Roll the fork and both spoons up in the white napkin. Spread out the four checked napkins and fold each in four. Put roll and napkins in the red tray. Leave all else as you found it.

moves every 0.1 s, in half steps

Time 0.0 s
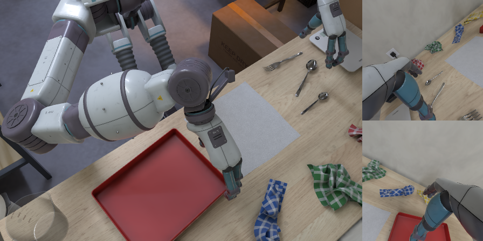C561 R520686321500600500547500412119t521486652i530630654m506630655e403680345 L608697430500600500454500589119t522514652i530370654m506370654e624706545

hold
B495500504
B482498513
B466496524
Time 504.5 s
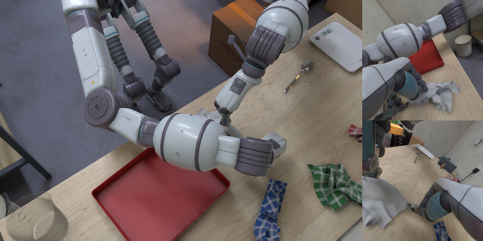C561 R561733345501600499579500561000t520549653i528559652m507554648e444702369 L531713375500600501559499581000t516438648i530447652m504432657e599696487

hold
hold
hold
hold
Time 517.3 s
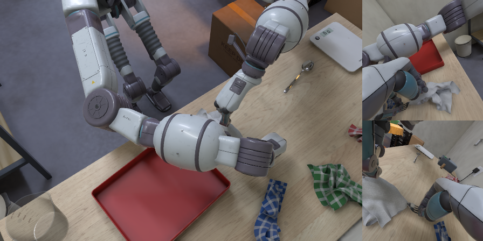C561 R561733345501600499579500561000t521548654i528559652m507553647e444702369 L531713375500600501559499581000t515439648i530448651m504433656e599696487

hold
hold
hold
hold
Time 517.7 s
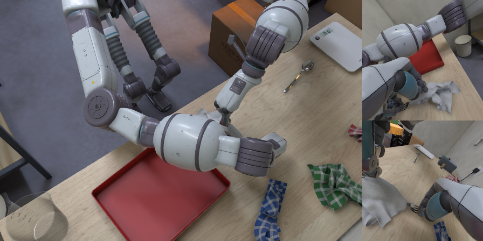C561 R561733345501600499579500561000t521548654i528559652m507553647e444702369 L531713375500600501559499581000t515439648i530448651m504433656e599696487

hold
hold
hold
hold
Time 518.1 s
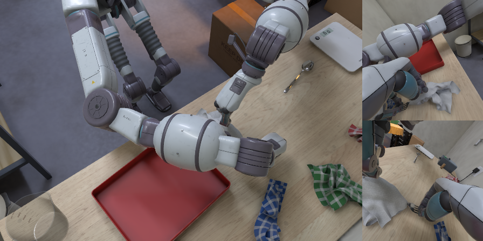C561 R561733345501600499579500561000t521548654i528559652m507553647e444702369 L531713375500600501559499581000t515439648i530448651m504433656e599696487

hold
hold
hold
hold
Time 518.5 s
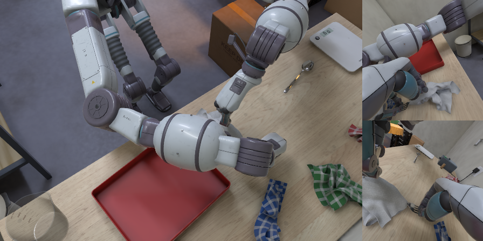C561 R561733345501600499579500561000t521548654i528559652m507553647e444702369 L531713375500600501559499581000t515439648i530448651m504433656e599696487

hold
hold
hold
hold
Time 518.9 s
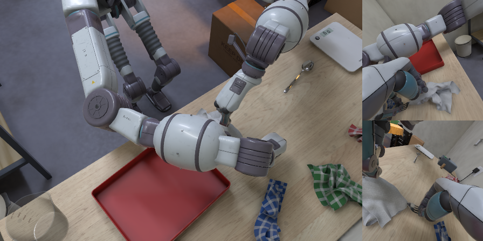C561 R561733345501600499579500561000t521548654i528559652m507553647e444702369 L531713375500600501559499581000t515439648i530448651m504433656e599696487

hold
hold
hold
hold
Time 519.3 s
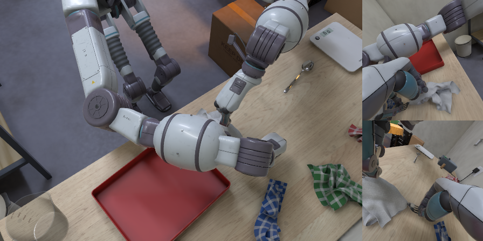C561 R561733345501600499579500561000t521548654i528559652m507553647e444702369 L531713375500600501559499581000t515439648i530448651m504433656e599696487

hold
hold
hold
hold
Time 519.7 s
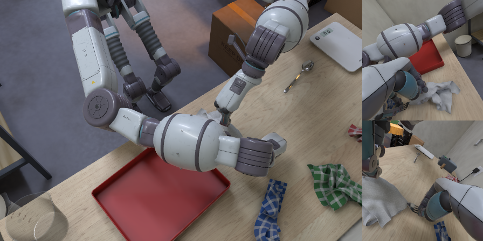C561 R561733345501600499579500561000t521548654i528559652m507553647e444702369 L531713375500600501559499581000t515439648i530448651m504433656e599696487

hold
hold
hold
hold
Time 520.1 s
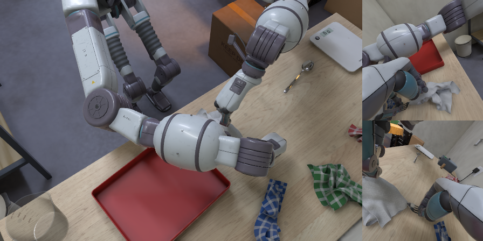C561 R561733345501600499579500561000t521548654i528559652m507553647e444702369 L531713375500600501559499581000t515439648i530448651m504433656e599696487

hold
hold
hold
hold
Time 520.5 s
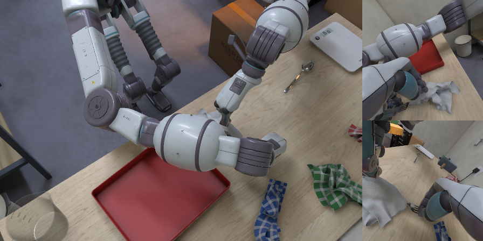C561 R561733345501600499579500561000t521548654i528559652m507553647e444702369 L531713375500600501559499581000t515439648i530448651m504433656e599696487

hold
hold
hold
L498504496500504500500
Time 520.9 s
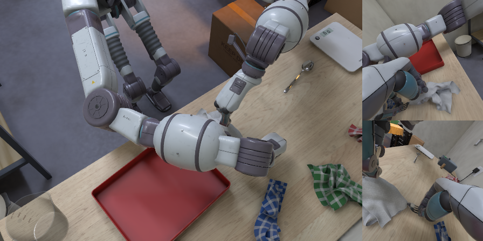C561 R561733345501600499579500561000t521548654i528559652m507553647e444702369 L531713375500600501559499581000t515439648i530448651m504433656e599696487

L501504494500506500500
L505504490500508502500m503516492
L507504489500508502500
L509504487
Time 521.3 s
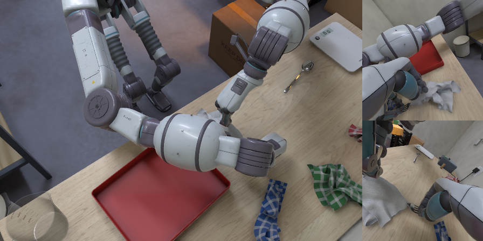C561 R561733345501600499579500561000t520548654i528559652m507553648e444702369 L532712374500600500562500578000t515439648i530448651m505433656e598696487

L509502487
L509500489502504502500
L509496489
L509488487500502500500
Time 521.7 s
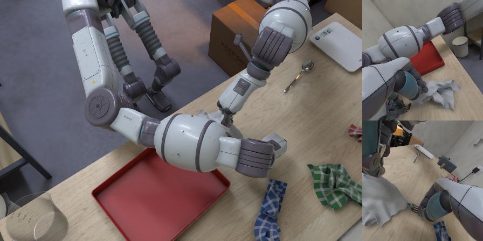C561 R561733344501600500579499561000t520548654i528559652m507554648e445702370 L533711373500600500564500577000t516439648i530448651m506433657e598696486

L511480487
Ri501484492 L509474489
L507470491
R499556492 L503468492
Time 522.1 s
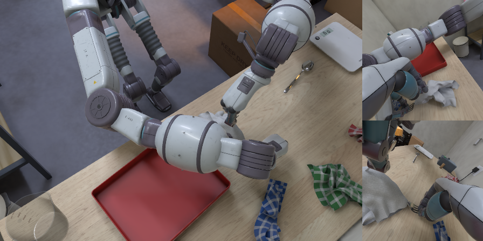C561 R562733344501600500579499561000t521549653i529559652m507555649e446702370 L535706371500600500563499577000t516439648i530448651m505432657e598693484

L498466496
L492464501e500474496
L485460505
L481460508
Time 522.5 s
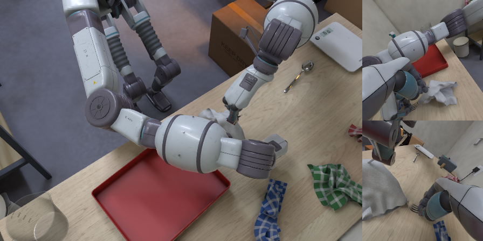C561 R562733344500600500579500561000t520550653i530559652m507555649e445702370 L536703371500600502563499578000t515439648i530448651m505430658e598689484

L481466508i499513493
L491482505
Rt505533485 Lt508494499i500498500m500511494
R499558492 Lt509494498i500499499m500511493
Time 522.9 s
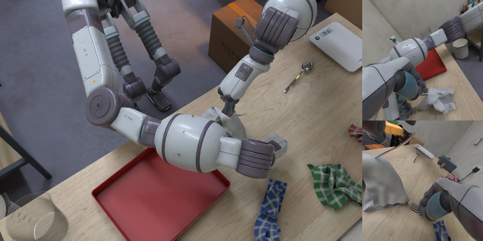C561 R561733344501600500579500561000t520550653i530559652m507555649e445702370 L532696374500600500564500577000t514439648i529449650m506431658e598687484

R499558492 Lt509491497i500501498m501512493
Lt510484493i500506496m502515491
Lt510481491i500508495m502517491
L507508489t509484492i499505497m501516491
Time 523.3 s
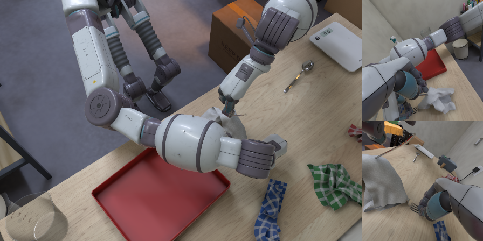C561 R561733344501600500579500561000t520550653i530559652m507555649e446702370 L532696373500600500564500577000t516437648i530450648m506430657e598688484

L507510487t507491496i500500501m500514493
L507510489t507498499i502497502m500511495
L507510491t505504502i502493504m501508497
Lt504510504i502489505m501505498
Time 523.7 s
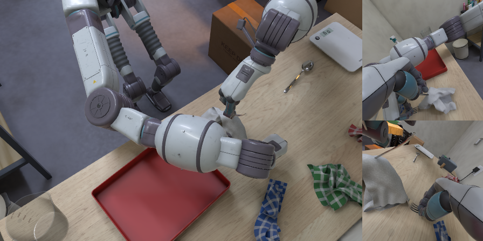C561 R561733344501600500579500561000t520550653i530559652m507555649e446702370 L533697373500600500564500577000t515438648i530449650m504430657e597688483

hold
hold
L503508494t503507502i502495502
L491508505t503511503i503491503m500500499
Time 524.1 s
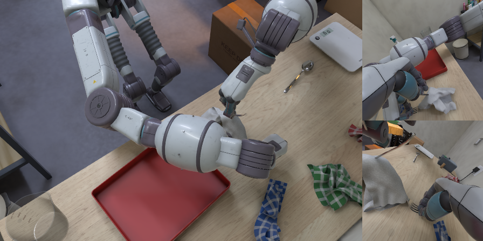C561 R561733344500600500579500561000t520550653i530559652m507555649e446702370 L533697373500600500564500577000t515441649i531443653m505431657e597688483

L478510516t502524503i504480504m499484502
L472512521t501532503i501467503m500473500
L474516520t501529501i500474501m501478499
L481524514i499481499m501485498
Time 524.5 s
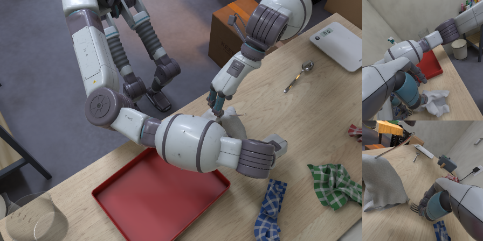C561 R561733344501600500579500561000t520550653i530559652m507555649e446702370 L527698378500600499564500577035t518469653i535416657m504412657e598689485

L487536507t502508500i497491498m501493499e505512511
L492550501m500496499e503518508
L496558500e503524510
L500560498t501500500m500500499
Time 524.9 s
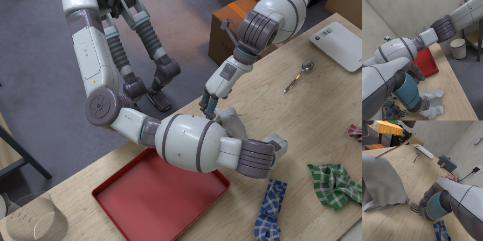C561 R561733344501600500579500561000t520550653i530559652m507555649e446702370 L523706381500600500564500577059t520482653i531402655m505402655e599693487

L502556496i499500499
L503552494
L503550492t501500501i499500500m501500500
L505548492i499500500
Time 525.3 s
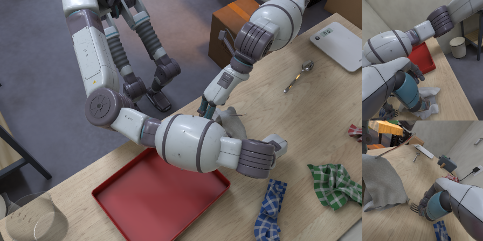C561 R561733344501600500579500561000t520550653i530559652m507555649e446702370 L523716381500600500564500577059t520482653i530402655m505402655e599699489

L505548492t501500500
L505546492
L505544492
L505540492e501512508
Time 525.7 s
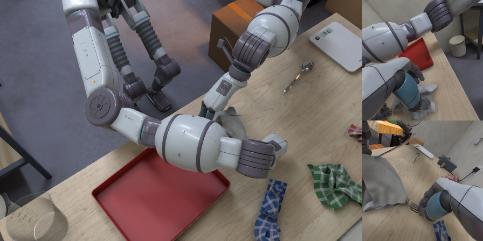C561 R561733344501600500579500561000t520550653i530559652m507555649e446702370 L523724381500600500564500577059t521482653i530403655m506402655e599703491

L505536492
L505528492
L505524492
L505516492
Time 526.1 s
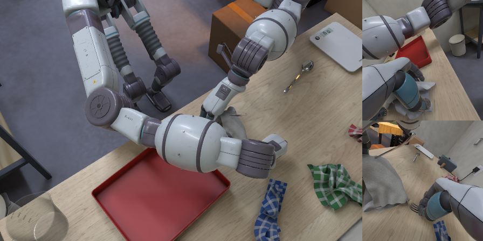C561 R561733344501600500579500561000t520550653i530559652m507555649e446702370 L523729381500600500564500577059t521482653i530403655m506402655e599705492

hold
hold
hold
hold
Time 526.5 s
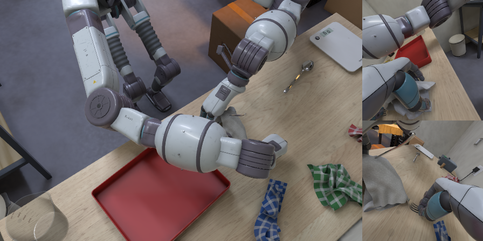C561 R561733344501600500579500561000t520550653i530559652m507555649e446702370 L523730381500600500564500577059t521482653i530403655m506402655e599706492

hold
L505506494
hold
hold
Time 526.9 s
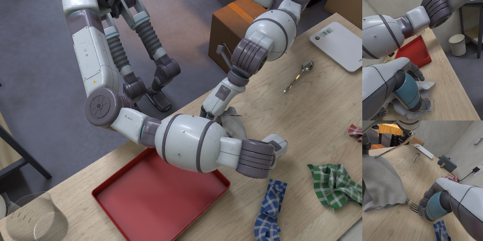C561 R561733344501600500579500561000t520550653i530559652m507555649e446702370 L523729381500600500564500577059t521482653i530403655m506402655e599706492

hold
Lm500501500
Lt500496500i500504500m500504500
Lt500495500i500505500m500505500
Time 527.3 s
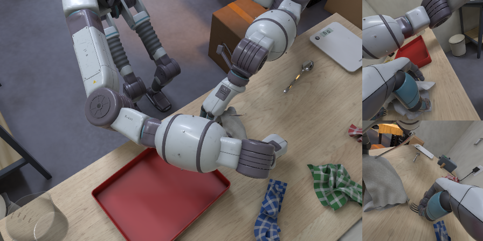C561 R561733344501600500579500561000t520550653i530559652m507555649e446702370 L523729381500600500564500577057t521481653i530404655m506404655e599706492

Li500505500m500505500
Lt500496500i500505500m500505500
Lt500496500i500505500m500505500
Li500505500m500505500
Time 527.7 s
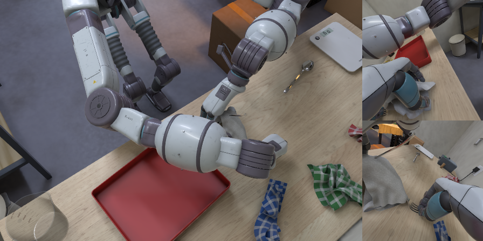C561 R561733344500600500579500561000t520550653i530559652m507555649e446702370 L523729381500600500564500577044t521475653i530411655m506410655e599706492

Lt500496500i500505500m500505500
Lt500496500i500505500m500505500
Lt500496500i500505500m500505500
Lt500496500i500505500m500505500
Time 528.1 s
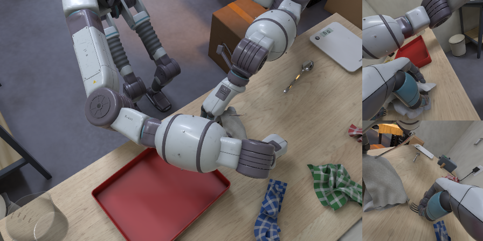C561 R561733344500600500579500561000t520550653i530559652m507555649e446702370 L523729381500600500564500577034t521471653i530417655m506417655e599706492

Lt500496500i500505500m500505500
Lt500496500i500505500m500505500
Lt500496500i500505500m500505500
Lt500495500i500505500m500505500
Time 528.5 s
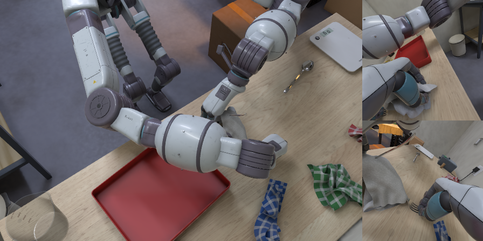C561 R561733344500600500579500561000t520550653i530559652m507555649e446702370 L523729381500600500564500577023t522467653i530423655m506423655e599706492

Lt500495500i500505500m500505500
Lt500495500i500506500m500506500
Lt500495500i500506500m500506500
Lt500495500i500506500m500506500
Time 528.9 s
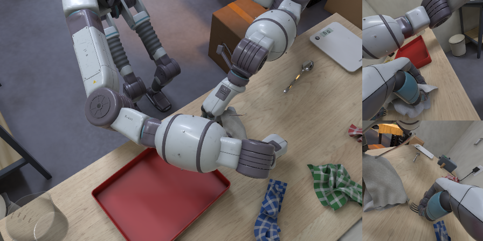C561 R561733344500600500579500561000t520550653i530559652m507555649e446702370 L523729381500600500564500577010t522460653i530430655m506430655e599706492

Lt500495500i500506500m500506500
Lt499495500i500506500m500506500
Lt499495500i500506499m500506499
Lt500495500i500505499
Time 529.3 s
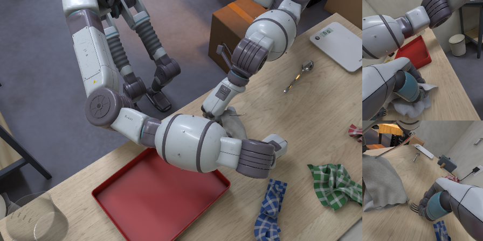C561 R561733344500600500579500561000t520550653i530559652m507555649e446702370 L523729381500600500564500577000t521455654i530436655m506437655e599706492

Lt500494500
Lt500492499
Lt501488496i500508497m500503498
Lt503475491i499516494m500507497
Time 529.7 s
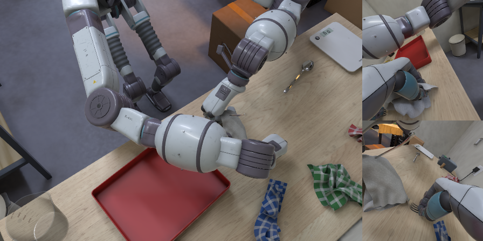C561 R561733344501600500579500561000t520550653i530559652m507555649e446702370 L523729381500600500564500577000t521455655i530437655m506439654e599706492

Lt505464484i498524489m501511494
Lt505461483i498524488m501511494
hold
hold
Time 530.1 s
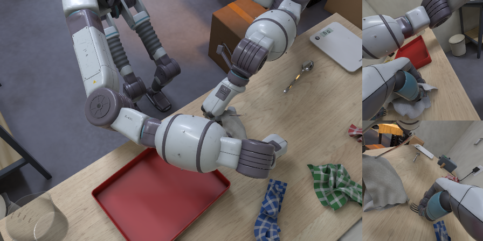C561 R561733344501600500579500561000t520550653i530559652m507555649e446702370 L523729381500600500564500577000t520454654i530438655m506441654e599706492

hold
hold
hold
hold
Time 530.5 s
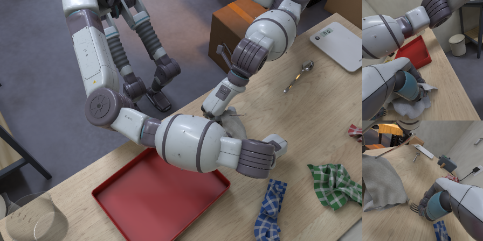C561 R561733344501600500579500561000t520550653i530559652m507555649e446702370 L523729381500600500564500577000t519454654i530437655m505441654e599706492

hold
hold
hold
hold
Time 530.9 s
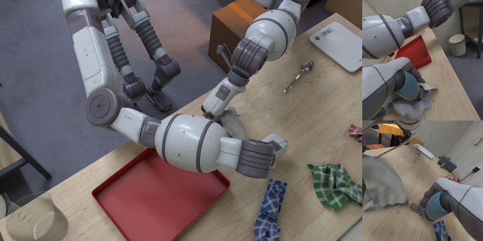C561 R561733344501600500579500561000t520550653i530559652m507555649e446702370 L523729381500600500564500577000t519454654i530437655m505441654e599706492

hold
hold
hold
hold
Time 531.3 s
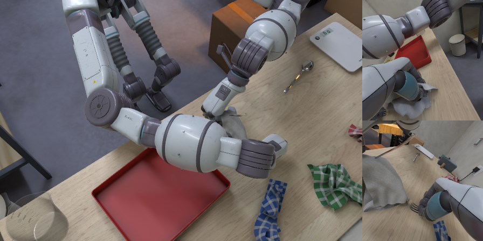C561 R561733344501600500579500561000t520550653i530559652m507555649e446702370 L523729381500600500564500577000t519454654i530437655m505441654e599706492

hold
hold
hold
hold
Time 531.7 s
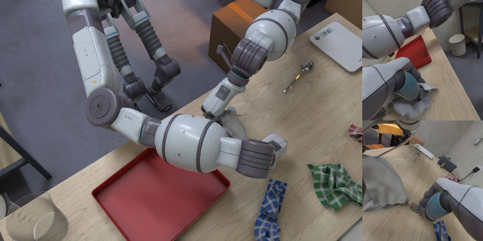C561 R561733344501600500579500561000t520550653i530559652m507555649e446702370 L523729381500600500564500577000t519454654i530437655m505441654e599706492

hold
hold
hold
hold
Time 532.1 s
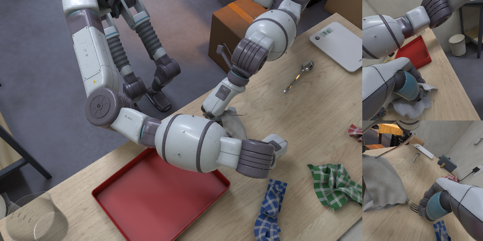C561 R561733344501600500579500561000t520550653i530559652m507555649e446702370 L523729381500600500564500577000t519454654i530437655m505441654e599706492

hold
hold
hold
hold
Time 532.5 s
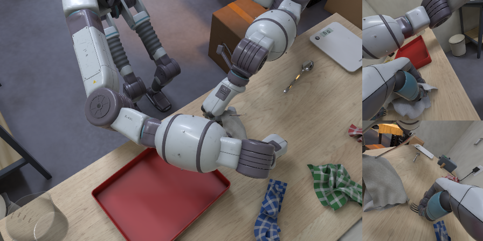C561 R561733344501600500579500561000t520550653i530559652m507555649e446702370 L523729381500600500564500577000t519454654i530437655m505441654e599706492

hold
hold
hold
hold
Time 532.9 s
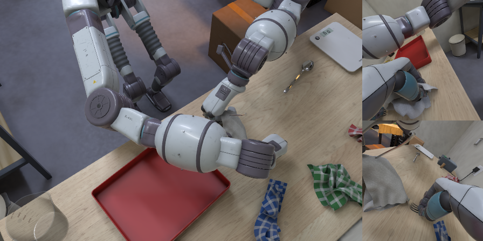C561 R561733344501600500579500561000t520550653i530559652m507555649e446702370 L523729381500600500564500577000t519454654i530437655m505441654e599706492

hold
hold
hold
hold
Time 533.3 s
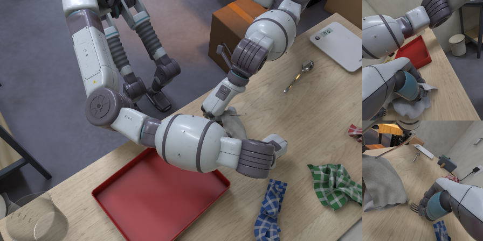C561 R561733344501600500579500561000t520550653i530559652m507555649e446702370 L523729381500600500564500577000t519454654i530437655m505441654e599706492

hold
hold
hold
hold
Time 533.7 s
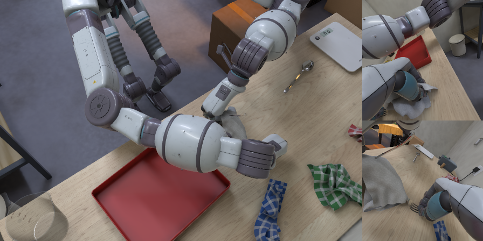C561 R561733344501600500579500561000t520550653i530559652m507555649e446702370 L523729381500600500564500577000t519454654i530437655m505441654e599706492

hold
hold
hold
hold
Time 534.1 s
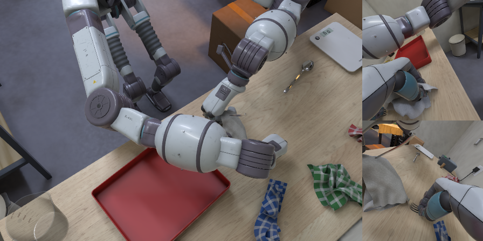C561 R561733344501600500579500561000t520550653i530559652m507555649e446702370 L523729381500600500564500577000t519454654i530437655m505441654e599706492

hold
hold
hold
hold
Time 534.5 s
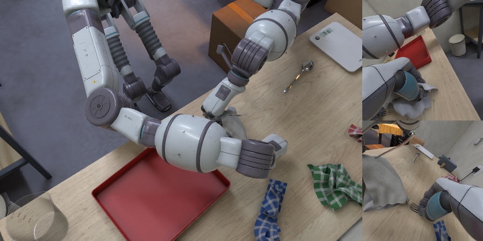C561 R561733344501600500579500561000t520550653i530559652m507555649e446702370 L523729381500600500564500577000t519454654i530437655m505441654e599706492

hold
hold
hold
hold
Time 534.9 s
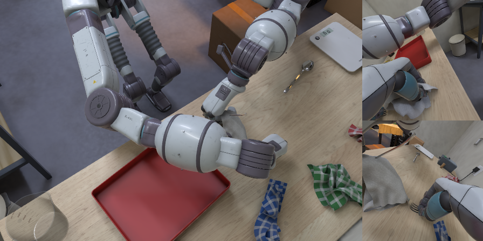C561 R561733344501600500579500561000t520550653i530559652m507555649e446702370 L523729381500600500564500577000t519454654i530437655m505441654e599706492

hold
hold
hold
hold
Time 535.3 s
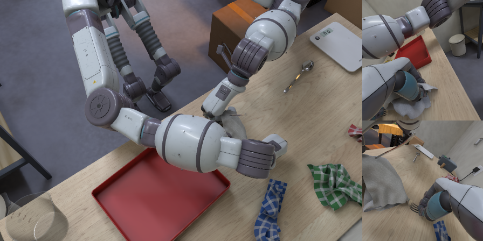C561 R561733344501600500579500561000t520550653i530559652m507555649e446702370 L523729381500600500564500577000t519454654i530437655m505441654e599706492

hold
hold
hold
hold
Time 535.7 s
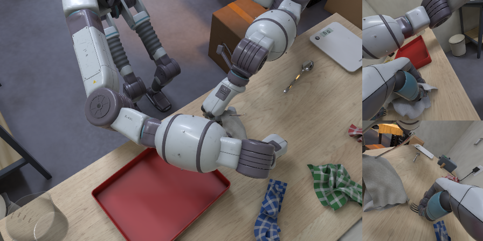C561 R561733344501600500579500561000t520550653i530559652m507555649e446702370 L523729381500600500564500577000t519454654i530437655m505441654e599706492

hold
hold
hold
hold
